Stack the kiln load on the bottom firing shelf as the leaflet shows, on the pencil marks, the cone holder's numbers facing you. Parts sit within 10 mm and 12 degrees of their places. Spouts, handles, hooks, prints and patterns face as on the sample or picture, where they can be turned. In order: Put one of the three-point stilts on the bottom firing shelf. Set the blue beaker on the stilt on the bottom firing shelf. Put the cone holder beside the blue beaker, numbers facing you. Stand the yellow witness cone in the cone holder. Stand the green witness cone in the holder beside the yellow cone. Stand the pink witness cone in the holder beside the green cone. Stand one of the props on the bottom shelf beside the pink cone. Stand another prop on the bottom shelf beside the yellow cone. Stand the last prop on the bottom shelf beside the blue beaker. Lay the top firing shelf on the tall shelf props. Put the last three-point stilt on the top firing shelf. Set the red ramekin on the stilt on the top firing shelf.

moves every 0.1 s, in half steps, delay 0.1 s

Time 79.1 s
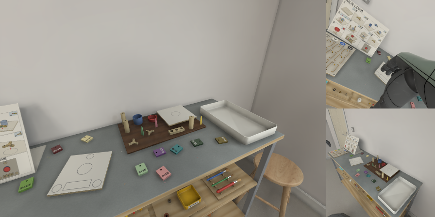C527 R403551269500600500473500596115t519487648i527625649m505626650r484626645e486543243

hold
Rm500498500
Ri497500500m500477498r500488501
Ri495500500m501448482r500451492
Ri493500499m502436455r502430465
Rm502455450r503442438
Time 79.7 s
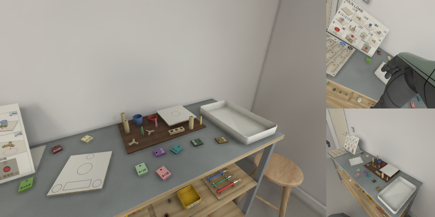C527 R403551269500600500473500596105t519487648i524625649m505598646r484606646e486543243

Rm502481465r503474446
Rm501496487r501495471
Rm500498492
Ri500501500m500500494
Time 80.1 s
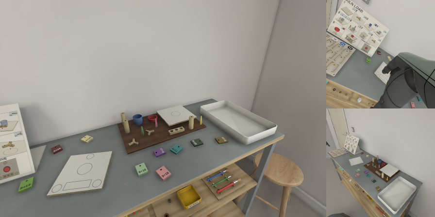C527 R403551269500600500473500596081t520487647i520621650m508553595r486549582e486543243

R500516500t500503501i500497500m500500496r500500499
R500542500t500507501i500493500
R505568510500498500500t500510501i500491500
R512584525500496500500t500511500i500491500
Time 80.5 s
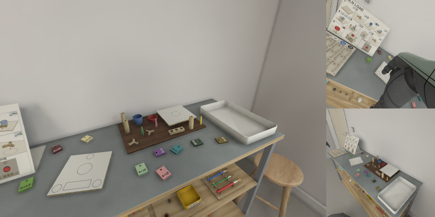C527 R403555269500600500473500596075t520490648i520617650m508553590r487548580e488545243

R523576546500494500500t500510500i500490500
R532556568500494500500t500510500i500490498
R540534586499494502500t500510500i500489492
R543520592499492502500t500510495i501490486
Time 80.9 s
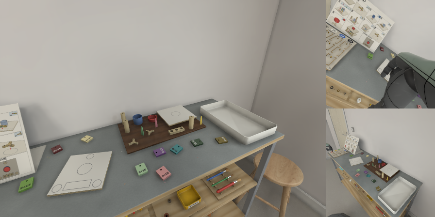C527 R408571279501600500469500595055t520504649i520603650m508553590r487548580e496556249

R543514592500492500500t501511488i502491484
R543512592500494500500t501510484i502492489
R543512592502494501500t501507486i501491495
R543512592503494499500t501507491i501490499
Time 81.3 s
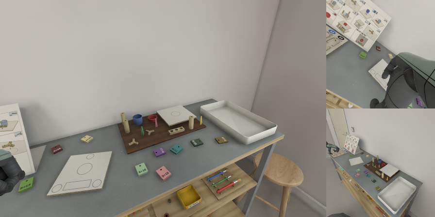C527 R417575299500600499463501593033t521519638i522589632m508553590r487548580e504563259

R543512592501494498500t501508496i501494500
R541512594500494500500t501510498i501495499
R541514594500494500500i500496500
R543514592500494500500t500503500i500497500
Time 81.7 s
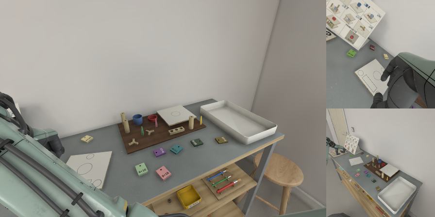C527 R426578320500600500459500591019t522528629i523580631m508553590r487548580e511566269

R543510592502494501500t500501500
R544510593502494501500t500502500
R543512592500494500500t500503500
R543514592500494500500t500501499i500497499m500500499
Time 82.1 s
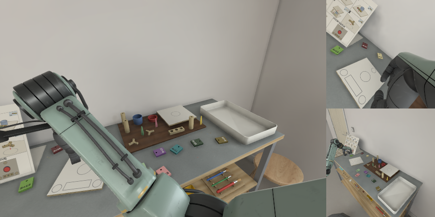C527 R436581341500600500454500589013t522533629i523578631m508552590r487548580e517567279

R543512592502494501500t500505498i501493497m500500496r500500497
R543510592502494501500t500500499i500499500m500500501r500501500
R543510592502494501500t500500501i500502501m500500502r500500501
R543512592502494501500m500500502
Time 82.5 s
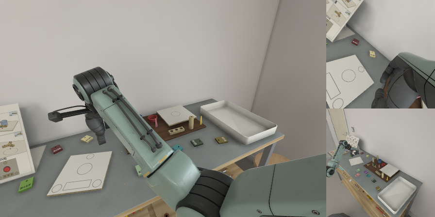C527 R445584362500600499450501586007t522536627i524573629m508552587r487549578e522566289

R543514592502494501500t500500501
R543512592502494501500
R542514589500494500500
R538514584502494501500
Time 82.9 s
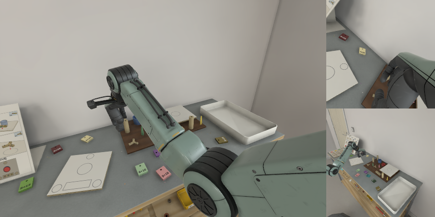C527 R455587382500600499445500584010t522536629i524576631m508552590r487548580e527562299

R530520567502496501500
R522526547
R510520525503498499500
R503510507
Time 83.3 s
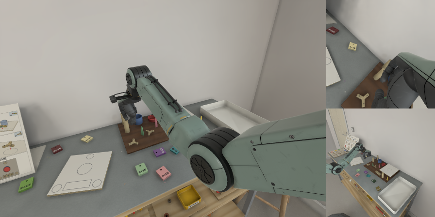C527 R462591398500600499442501582010t522536629i524577631m508552590r487548580e530557308

hold
hold
R500504500
R498524499500502500500
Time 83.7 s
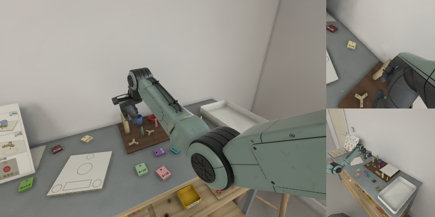C527 R462592399500600500442500581010t522536629i524577631m508552590r487548580e530557308

R496546495
R495560492500502500500
R494564494499504502500
R496568495
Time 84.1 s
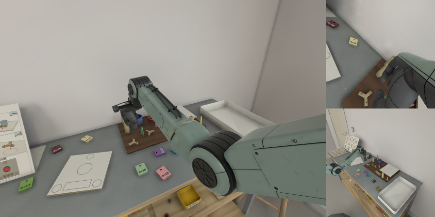C527 R461601398500600500443500582010t522536629i524577631m508552590r487548580e530559306

R498568496502502501500
R499564497502504501500
R498558499
R498544499
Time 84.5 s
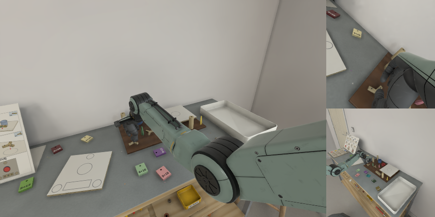C527 R461616397500600499445500584010t522536629i524577631m508552590r487548580e531561304

R501528498
R500514500
hold
hold
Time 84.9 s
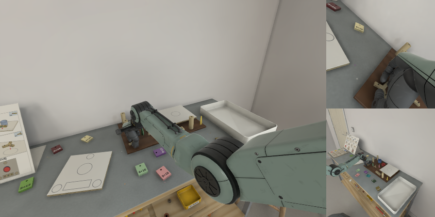C527 R461623397500600500445500584010t522536629i524577631m508552590r487548580e531561304

hold
Rt500504500i500496500
Rt500505500i500495500
Ri500495500
Ri501495500
